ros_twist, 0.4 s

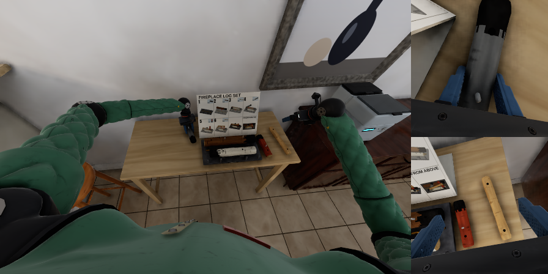R 762 -386 1044, 54 15 -83, 27 -96 0, 110. L 786 234 800, -28 -16 -95, -51 86 0, 41. Base. Head 9 52. Camera 139 11 1604, 60 10 -79, 16 -99 0

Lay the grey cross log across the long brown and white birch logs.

right_twist: {linear: {x: 0.000, y: 0.000, z: 0.000}, angular: {x: 0.00, y: 0.00, z: 0.00}}
right_gripper: {position: 0.110}
left_twist: {linear: {x: -0.002, y: 0.002, z: 0.011}, angular: {x: 0.00, y: 0.00, z: 0.00}}
left_gripper: {position: 0.031}
cmd_vel: {linear: {x: 0.000, y: 0.000}, angular: {z: 0.000}}
head: {pan: 0.00, tilt: 0.00}
